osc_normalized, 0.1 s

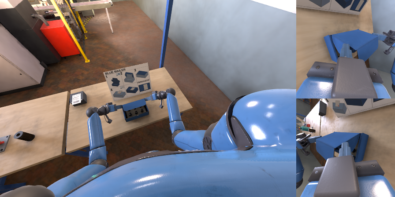R 560 -148 157, 37 72 -59, 36 -69 -63, 0. L 551 77 158, 35 -68 -64, -37 -73 57, 0. Base. Head -17 56. Camera 97 -21 881, 53 -16 -83, -29 -96 0

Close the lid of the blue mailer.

[-0.009, 0.002, -0.005, 0.002, -0.015, 0.002, 1.00, -0.004, -0.001, -0.004, 0.060, -0.014, -0.087, 0.99, 0.000, 0.000, 0.000, 0.000, 0.000]
